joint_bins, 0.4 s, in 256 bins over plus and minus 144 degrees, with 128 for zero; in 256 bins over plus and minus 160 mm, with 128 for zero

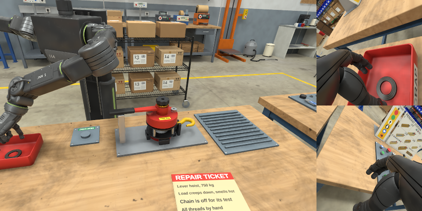R joints 129 81 -125 126 74 -59 40, 464 -301 222, 0 0 -100, 98 17 0, 60, tips 12 3 105, 20 75 105, 5 76 105, -8 33 55, -18 33 50. L joints 91 36 -116 113 39 -56 85, 507 76 62, 0 0 -100, -97 25 0, 64, tips 13 2 104, 20 -75 106, 5 -74 105, -8 -35 49, -18 -34 45. Torso joints 707. Base. Camera 809 716 508, -83 -27 -49, -33 94 4

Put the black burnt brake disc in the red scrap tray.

126 128 130 128 128 128 128 190 128 128 128 128 128 128 128 128 128 128 128 128 128 128 128 137 134 131 140 136 122 126 195 128 126 128 128 128 128 128 128 128 128 128 130 128 128 129 127 128 128 128
